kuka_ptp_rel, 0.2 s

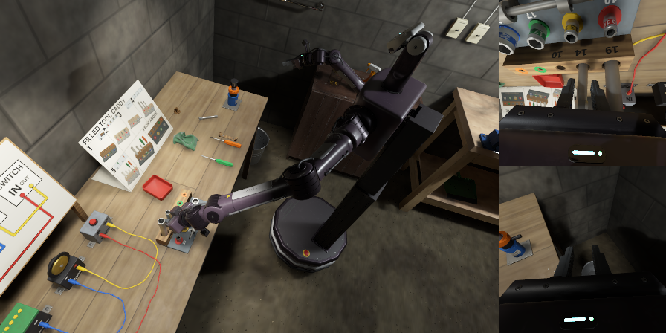R joints 18 34 -4 107 -45 -53 -116, 643 -279 220, 83 3 -56, 3 -100 -1, 30. L joints 31 93 -71 56 -11 30 91, 418 780 102, 64 11 -76, -15 99 1, 27. Torso joints 796. Base. Camera -28 1031 1100, 31 -52 -79, -76 -64 13

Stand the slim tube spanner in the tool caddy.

R: PTP_REL {A1 -3.27, A2 1.86, A3 3.87, A4 2.02, A5 -2.72, A6 2.16, A7 1.76}
R: GRIP(27.0)
L: PTP_REL {A1 -0.13, A2 4.62, A3 -1.50, A4 4.92, A5 1.94, A6 -0.19, A7 2.53}
